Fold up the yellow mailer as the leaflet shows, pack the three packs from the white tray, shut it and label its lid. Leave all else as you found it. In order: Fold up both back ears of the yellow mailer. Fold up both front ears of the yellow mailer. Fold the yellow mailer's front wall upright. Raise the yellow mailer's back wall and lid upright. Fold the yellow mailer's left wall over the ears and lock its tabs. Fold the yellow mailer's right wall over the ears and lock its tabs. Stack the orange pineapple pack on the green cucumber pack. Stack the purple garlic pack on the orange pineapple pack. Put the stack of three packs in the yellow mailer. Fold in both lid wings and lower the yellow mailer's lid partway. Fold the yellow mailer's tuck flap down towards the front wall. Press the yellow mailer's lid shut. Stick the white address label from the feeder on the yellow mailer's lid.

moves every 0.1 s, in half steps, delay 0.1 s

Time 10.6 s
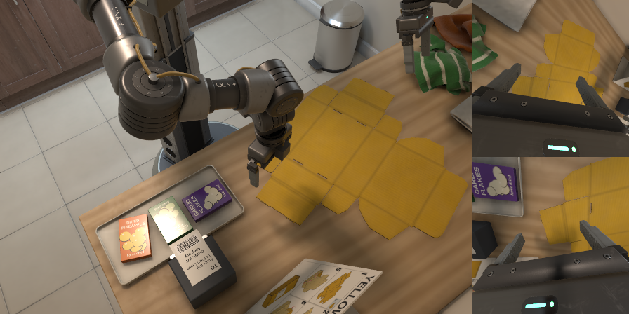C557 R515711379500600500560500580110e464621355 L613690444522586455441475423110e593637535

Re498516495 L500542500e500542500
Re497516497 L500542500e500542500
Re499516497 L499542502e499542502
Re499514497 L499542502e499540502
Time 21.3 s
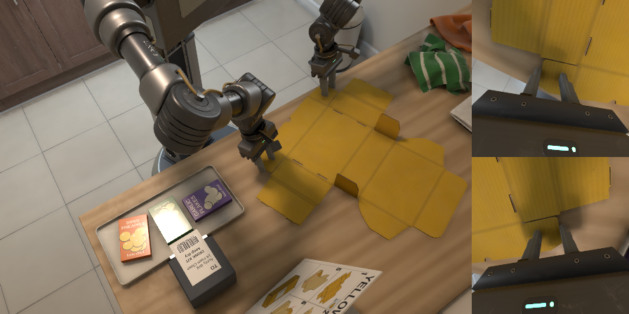C557 R515742401525596490440507420036e476640361 L566742470517596479440493420036e594655527

R508472507512500492500 L496472492488500508500
R507464511521500484500 L493464491480500514500
R510460514527500478500 L490460488473500520500
R513462518532500478500 L487462484468500522500
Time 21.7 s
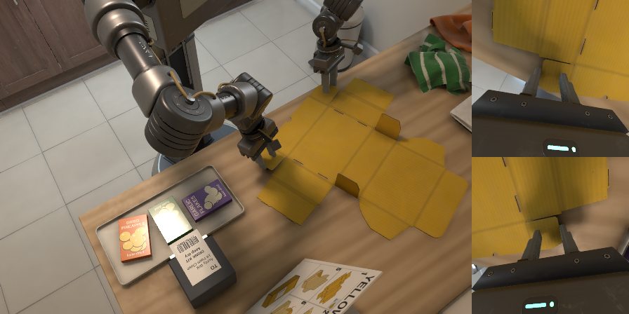C557 R516736402531595498441518421037e465638355 L566736469511595471441483421037e596653538

R519462524532500478500 L483462477468500524500
R526462533529498479500 L476462468471502521500
R537464550518498487500e507494503 L465464451
R548472565505498498500 L454472434497500503500
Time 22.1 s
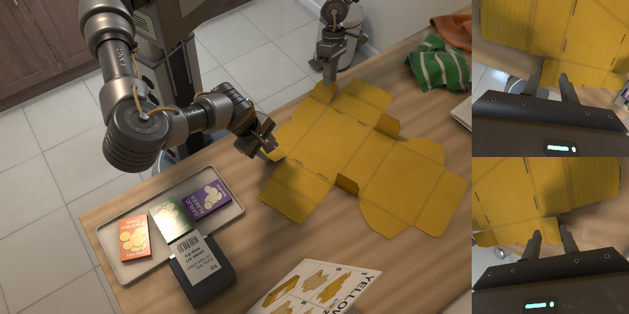C557 R518727405544589514445539426037e455637351 L563727466499589454445461426037e596653548

R556494574496498505500 L447494425507500498500e497488369
R556520574495500507500 L447520425510502497500e486498365
R550546567498500506500 L452546433507502498500
R542566554 L461566445502500501500
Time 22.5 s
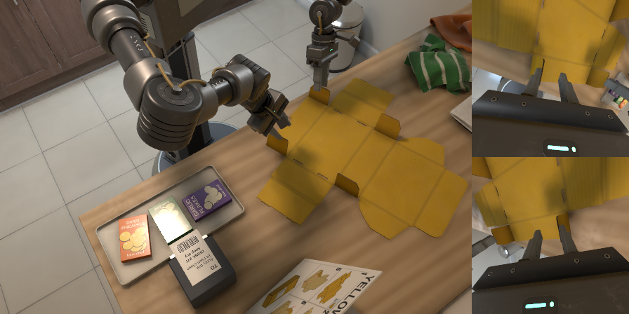C557 R528723418542590511445536425034e473633359 L554723453501590456444464425034e595649527

R532562535505500498500 L475562459494498504500
R514550520507500492500 L485550482492500505500
R499532508507500494500 L493530497492500504500
R496508500501500498500 L499506504497500501500
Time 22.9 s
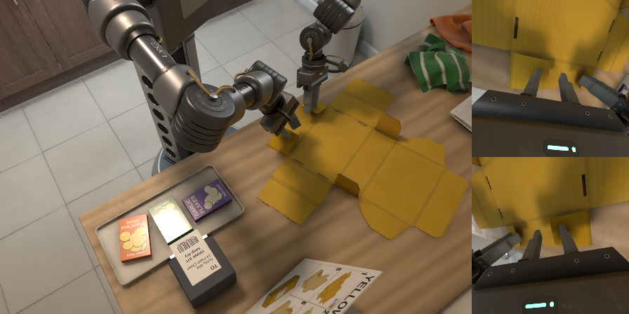C557 R534737426543589514445538426036e480647364 L548737445499589455445462426036e590662521

R492478488494500504500e514460503 L509476510506500496500
R485458477486500510500e529432515 L518458521514500490500
R478456468479500516500 L524456532521500484500
R471468464475500521500 L526468539526500482500e499418444
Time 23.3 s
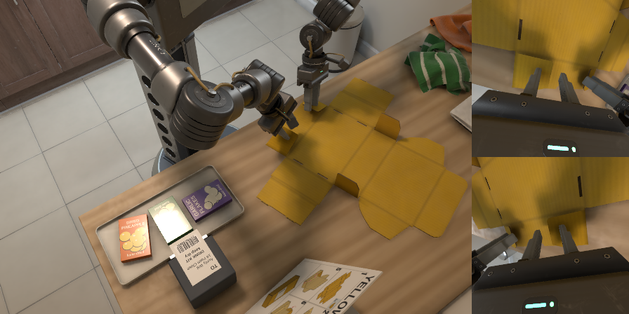C557 R532732423539592508443531424036e484637367 L550732448503592461443469424036e591653516

R467484456473500520500 L531484543528500481500e492418442
R468496454473500520500 L535496543527500480500e486428446
R480502469482500513500 L526502529518500487500
L510500512508500495500
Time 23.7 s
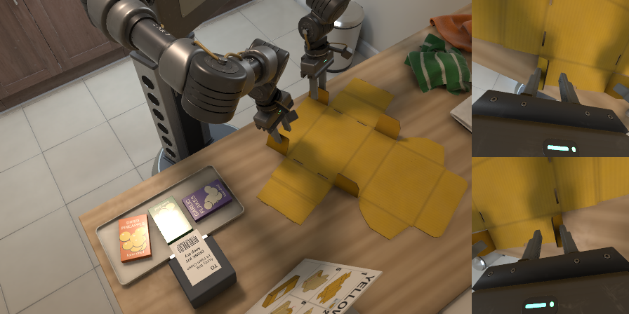C557 R525729414526596492441509420036e490629372 L556729456515596477440491420036e590640507

hold
hold
L500500500
hold
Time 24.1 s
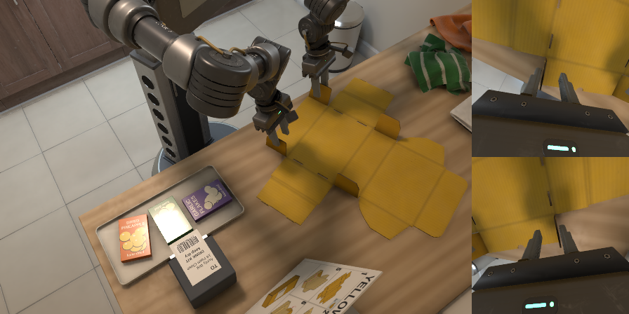C557 R525729414525596490441507420036e490629372 L557729457516596479440493420036e590639506

R500498500502506501540 L501494496499494502540
R498492499509534503540 L508466479498468512540e501452492
R494484498518564504540e500496500 L513440458494438521540e497430490
R493480497521580506540e492488493 L512450428494424528540e488458476
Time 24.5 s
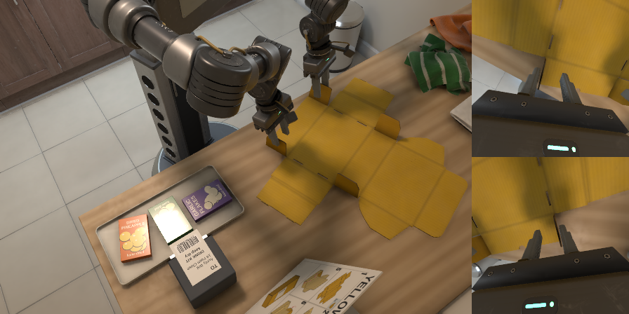C557 R525728414523597491433509427040e490628372 L558726455515597480449490415048e590636505

R493480497521582508536e489488490 L506478404498422529527
R494480498520584510500e493488495 L504494391500420530500
R494482498518584509500 L504504391501420526500
R494480498514584509500 L503520401502420524500
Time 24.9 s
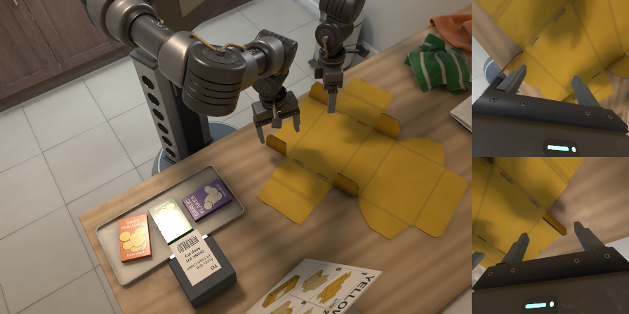C557 R523724413513599494403512479090e489626371 L560719437505599484506484402090e585631497

R494478498511584510500 L503536412502420524500
R494482498510584512500 L500570449506422524500
R499492497508578512500 L499594480508426520500
R501528496504550508500e506524502 L499596497506446513500
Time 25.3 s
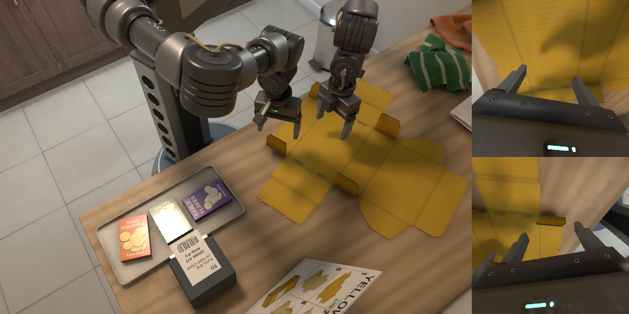C557 R522719413503600499412503548090e487625369 L560730419494599488568496427090e574647483

R500568500e511548506 L502574501502474505500
R499588502e510562508 L499550502e490524498
R498584499500500500500e506562507 L497530501e495518502
R499552497 L497526501500500500500e496520500
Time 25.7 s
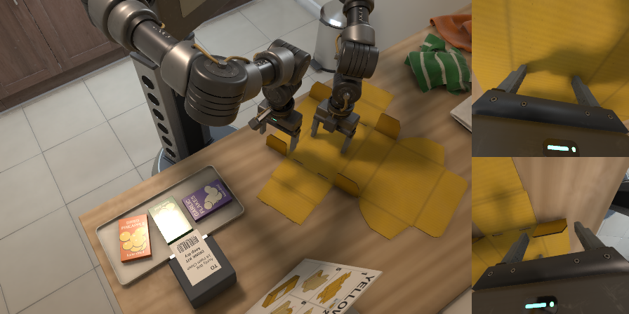C557 R522733413500600500420500559090e489637371 L560742419492599489580500441089e572652482

hold
hold
hold
hold
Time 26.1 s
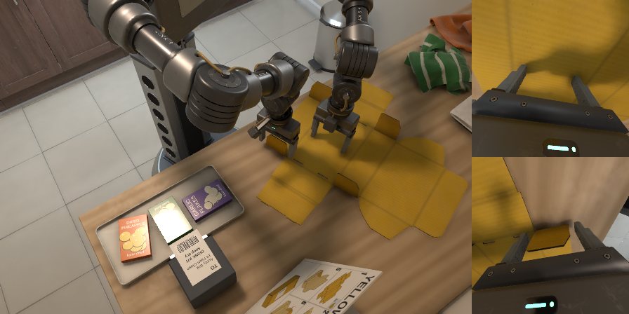C557 R522737413500600500420500560090e489639371 L560742419492599489580500441089e572653482

R503502497
R507502494
hold
hold
hold
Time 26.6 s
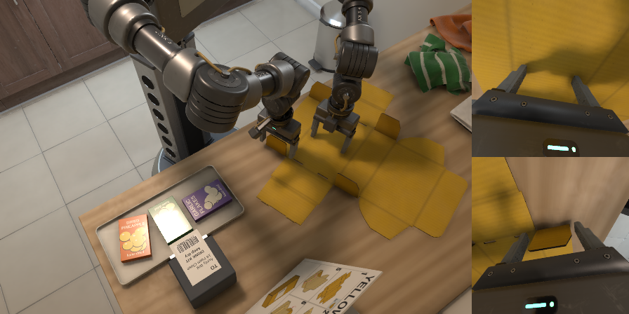C557 R522738412500600500420500560090e489639371 L560742419492599489580500441089e572653482

R510496491
R521488484
R524480481
R524472481
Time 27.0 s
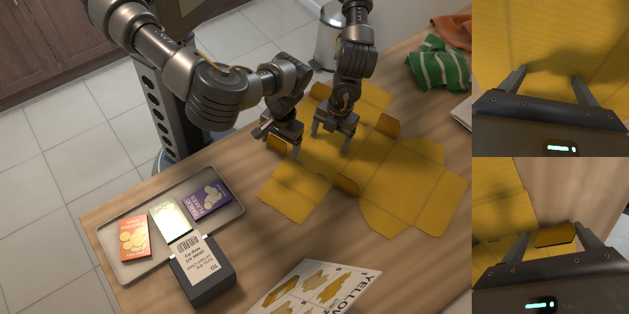C557 R524735411499600500420499559091e489637371 L560742419492599489580500441089e572653482

R530464477
R536460473
R542462467
R547470464
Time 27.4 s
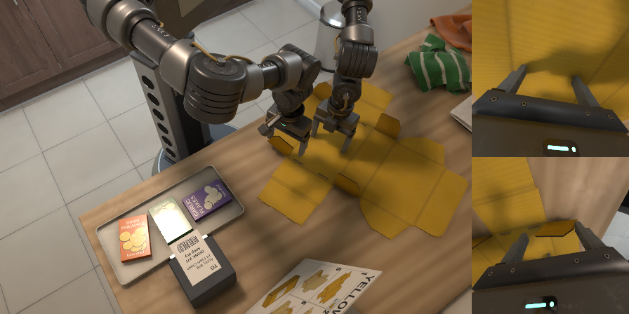C557 R529726407499600501420498559091e489631371 L560742419492599489581500441090e572653482

R553480462
R553492460
R553502460e514494514
R551512459e517498517
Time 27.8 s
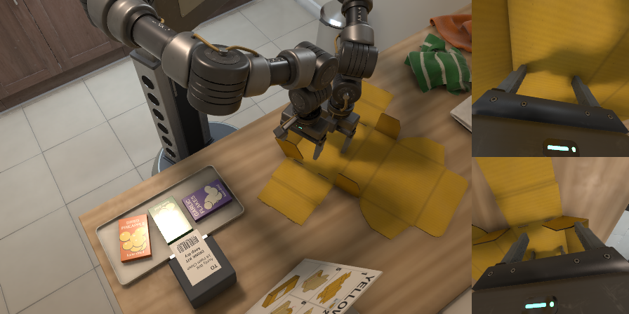C557 R538723401499600501420498560091e491628372 L560742419492599489581500441090e572653482

R547520464
R539526470
R524522481
R510516491
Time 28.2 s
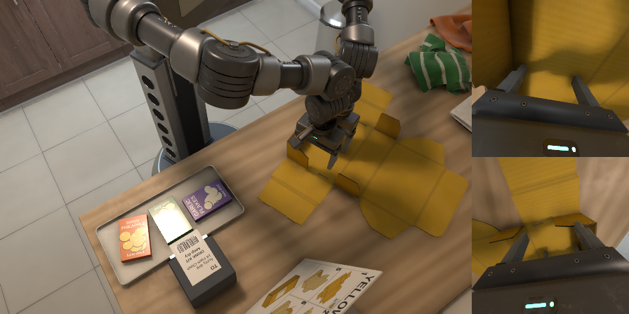C557 R546725395499600501420499559090e495629377 L560742419492599489581500441090e572653482

R504512495
hold
L497522501
L497502501
L500478500
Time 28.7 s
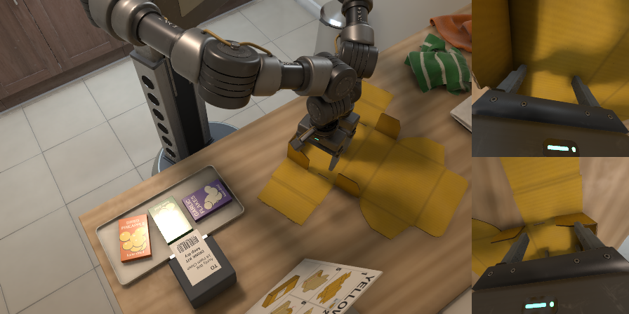C557 R546725394499600500420499560090e495629377 L560742419492599489581500441090e572652482

L501454498
L503436499
L501416498e514432503
L500402500e513410505
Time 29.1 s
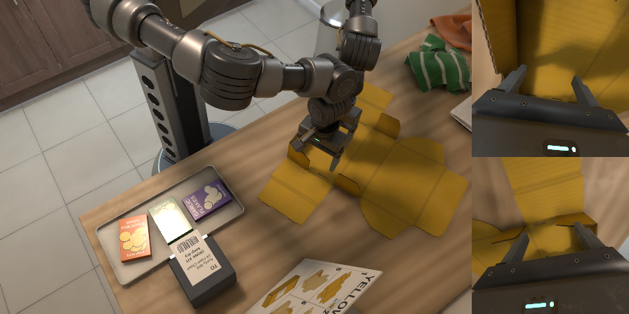C557 R547725394499600501420499560090e495629377 L560732418492599489581500441090e575644483

L488408508e512412509
L473434522e512430513
L455474535e510458514
L447518538e510502512
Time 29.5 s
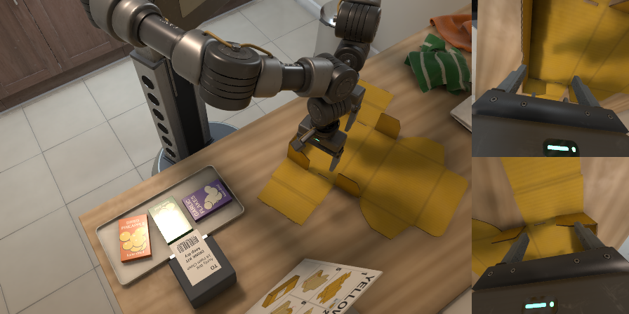C557 R547725394499600501420499560090e495629377 L556714421492599488581499441090e578629486

Re500506496 L466562524e505540504
L492592504e495564496
L515600488e489574494
L523590483
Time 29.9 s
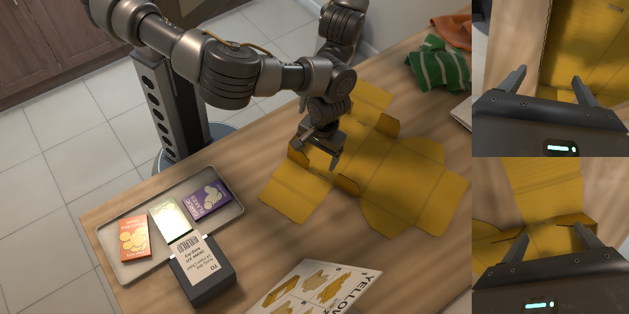C557 R547725394499600500420499560090e495629377 L550726425492599489580500441090e578636486

L520572486
L510554491
L503538497
L503526499
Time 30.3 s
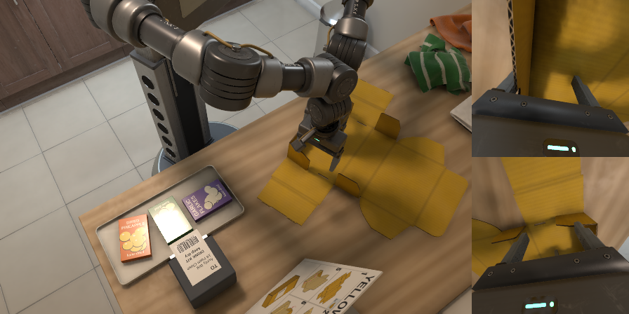C557 R547725394499600500420499560090e495629377 L554742423492599489580500441089e574648484

hold
L502524501
hold
hold
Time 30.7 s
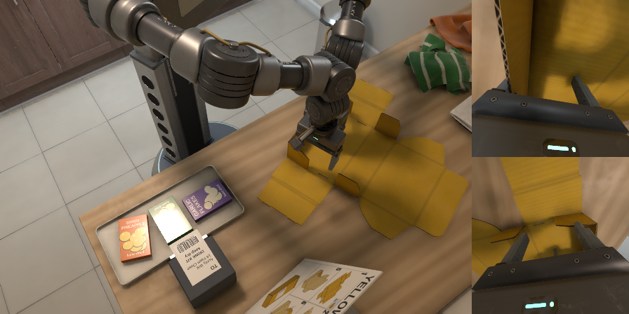C557 R546725395499600500420499560090e495629377 L554742423494599487581497441089e574648484

hold
R503488497499500497495
R509466493
R539464470
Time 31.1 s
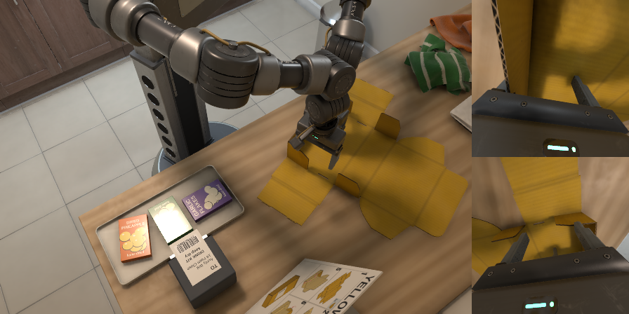C557 R547721394500600500420500560086e494627376 L554742423494599487581497441089e575648484

R571480447499500497500
R588496437
R587508438499500497500
R567538452497500497500
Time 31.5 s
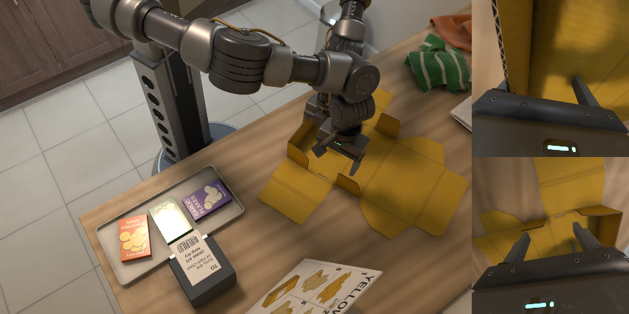C557 R562719383502600500420501560085e503629387 L554742423494599488581497441089e574648484

R544570467495500496500
R523596483
R510600491497500497500
R504568495
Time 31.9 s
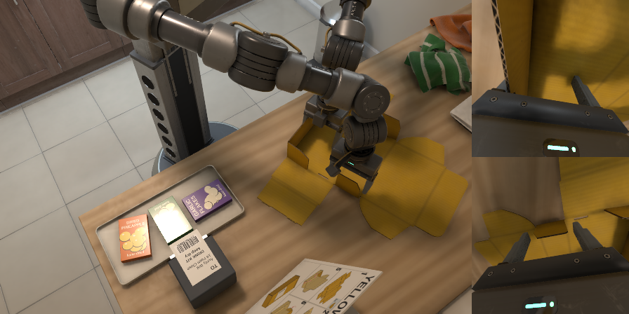C557 R567732379503600498420504560085e509640396 L554742423494599488581497441089e574648484

R503530497
R503508497
hold
hold
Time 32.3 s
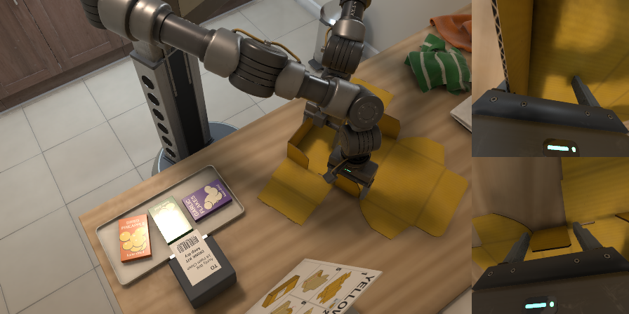C557 R567738379504600497420506560085e509646398 L554742423494599488581497441089e574648484

hold
hold
R503506497
R505508498
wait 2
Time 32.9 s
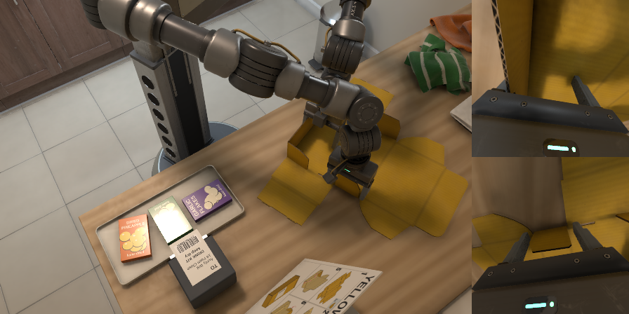C557 R567738379504600497420505560085e509647398 L554742423494599488581497441089e574648484

hold
R495498502
R486490510
R483480511e479460452
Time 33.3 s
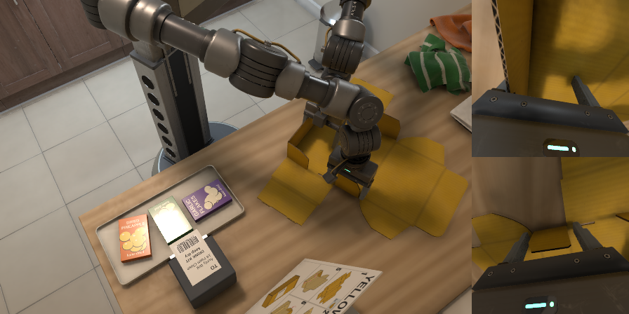C557 R566738380504600496420506560085e507644394 L554742423494599487581497441089e574648484

R483476511503500503500e486460469
R477470515506500507500e488464474
R473462520507500509500
R468462524508498512500
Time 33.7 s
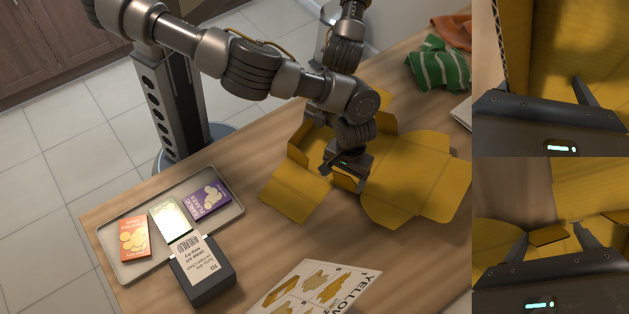C557 R563731382504600498420504560086e504636388 L554742423494599487580497441089e575648484

R464466527510498512500
R459476530510500514500
R453488534510500514500
R451500535510500512500
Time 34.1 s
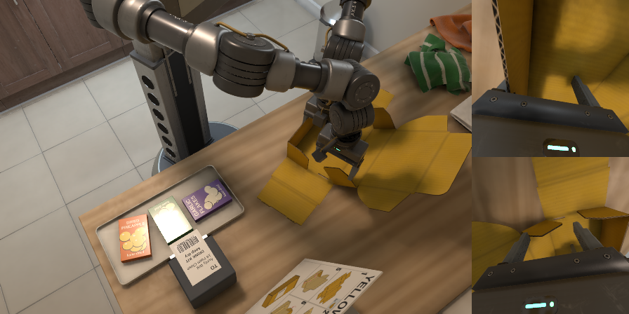C557 R557723387498600501420498559086e501631384 L554742423494599487580497441089e575648484

R451510533508500512500
R452520531
R460528528
R477524517
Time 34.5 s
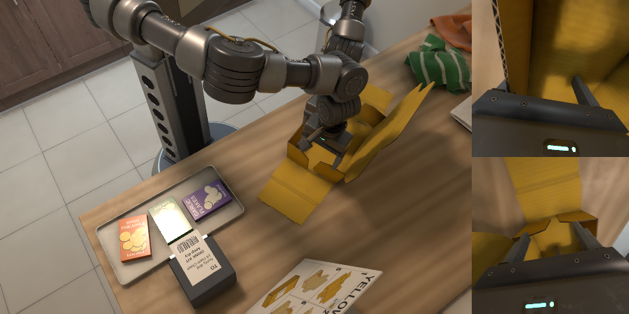C557 R546723395494600505420492559085e496630378 L554742423494599487580497441089e574649484

R489518507
hold
hold
R501516498500500500496
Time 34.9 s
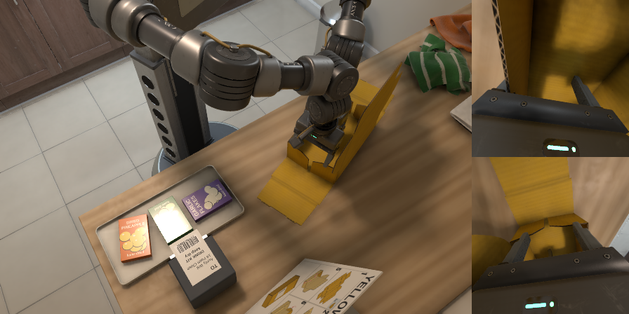C557 R543724397493600505420492559085e495631377 L554742423494599487580497441089e574648484

R501520498496500494500
R501524496495500492500
R501524496496500494500 L500518500
R501522498497500497500 L499490502
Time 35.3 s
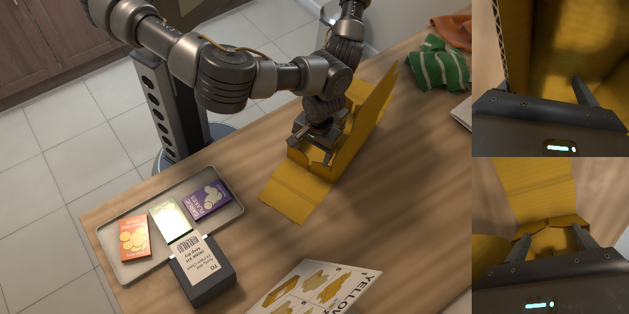C557 R543725397499600501420498560081e493631375 L554742423494599487580497441089e574649484

L496456505
L497426503
L497416501
L500418500e509438505
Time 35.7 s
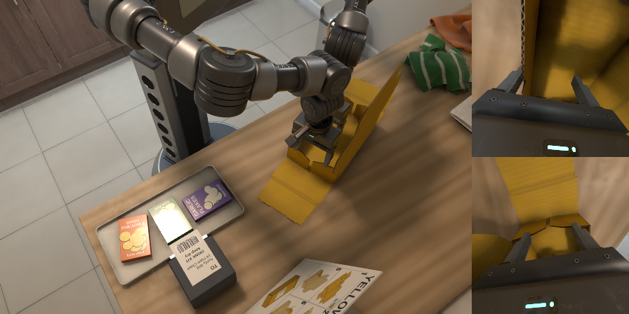C557 R544725396501600500420501560081e493631374 L553732424492599488580499441090e577641486

L501426498
L503454499
L501484498
hold
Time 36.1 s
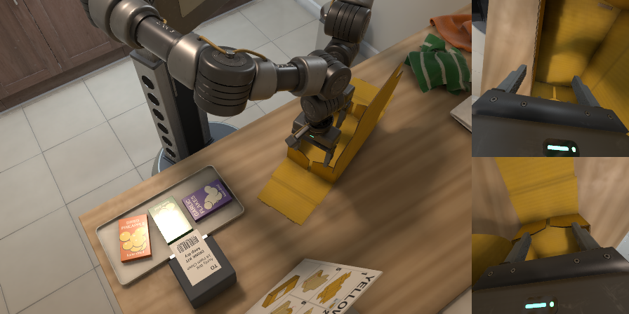C557 R544725396500600500420500560081e493631375 L553719424492599489580499441090e578633486

hold
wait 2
L503504497
hold
L503502497
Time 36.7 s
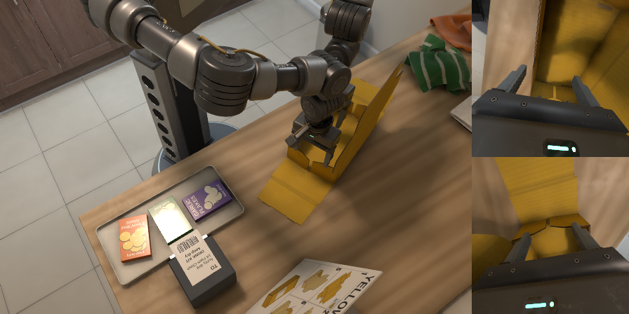C557 R544725396500600500420500560081e493631375 L553719424492599489580500441090e578633486

hold
hold
L538502529495528492460
L575502562492556482460
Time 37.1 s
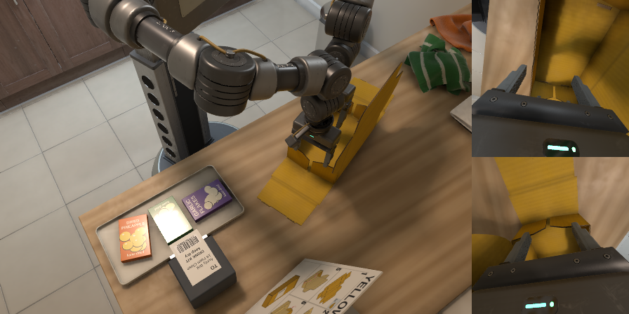C557 R544725396500600500420500560081e493631375 L556719425494599488576497435090e580632488

L590502580489568477460
L587504581492568476460
L585504581495568473463e540472587
Re503504503 L584504578498568471500
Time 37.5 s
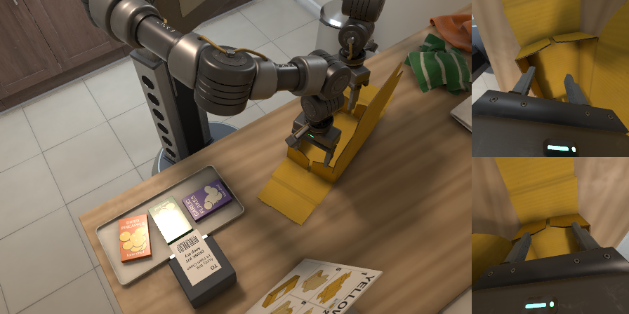C557 R544725396500600500420500560080e493631374 L574719443504598482533482407044e590627507

L582510577498566471500
L583518580500568472500
L575536579502568471500
L568554574506566468500
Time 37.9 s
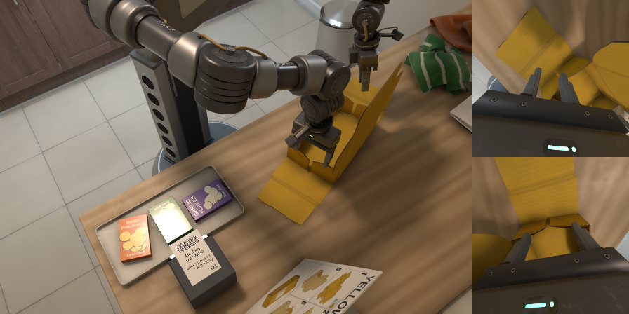C557 R544725396500600500420500560081e493630375 L589722458514596477487479403036e595626522

L560568569506564468500e513534569
L554566563507560470500e509538567
L535544543506540479500e505532549
hold
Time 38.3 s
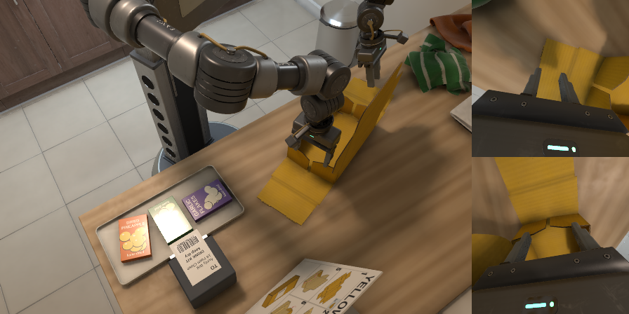C557 R544725396500600500420500560080e493629375 L601735472524593473443491418036e598632537

hold
hold
hold
L503502499
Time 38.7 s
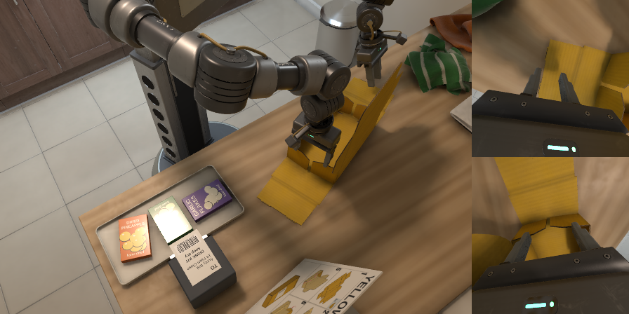C557 R544725396500600500420500560081e493629375 L602735473525593473441492420036e598634540

L503510499
L501522498
L499530497
L499532497
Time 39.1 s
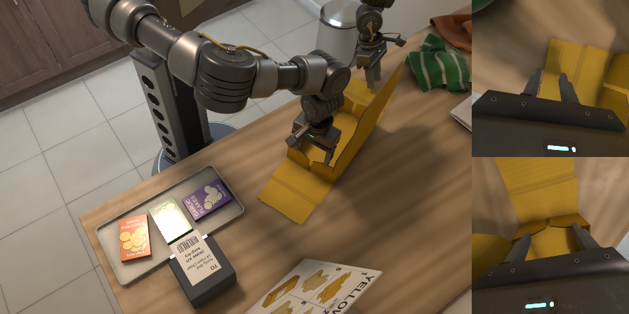C557 R544725396500600500420500560081e493629375 L602738473525593473441492420036e598635540

L497526497
L493514489
L492506486
hold
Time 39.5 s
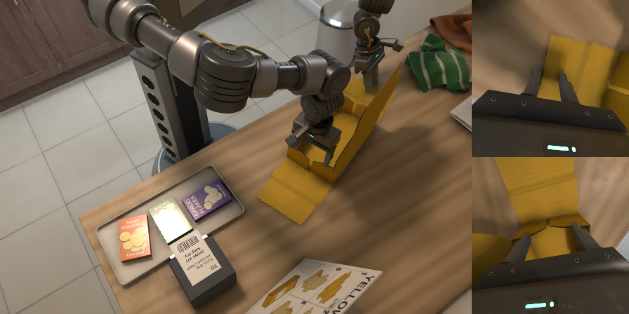C557 R544725396500600500420500560081e493629375 L601741472525593473441493419036e598639538

hold
hold
L498496495
L496484492
L495470490
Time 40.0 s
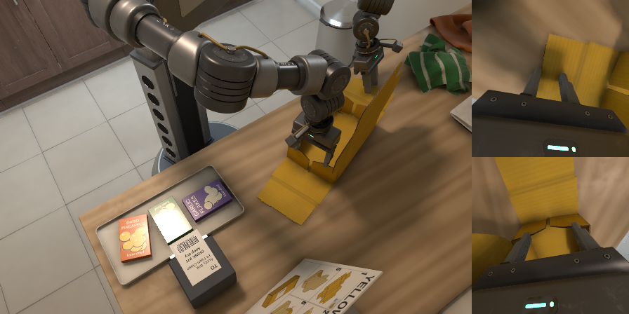C557 R544725396500600500420500560080e493629375 L600741471525593474441493419036e598638537

L492462486
L489456479497500503500
L483456472e499466485
L475456463494500504500
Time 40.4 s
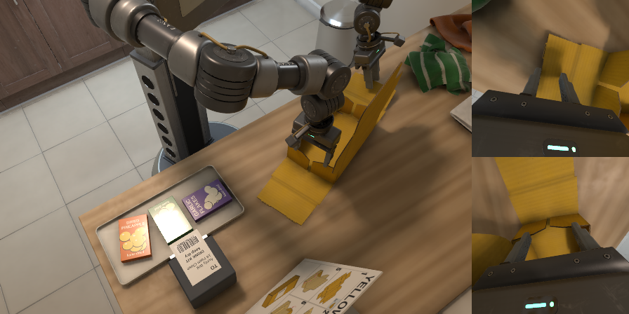C557 R544725396500600499420500560081e493629375 L599733470525593473442492419037e598632536

L471458457494500504500
L470458455492502505500
L478462466493502506500
L507468505497500503500
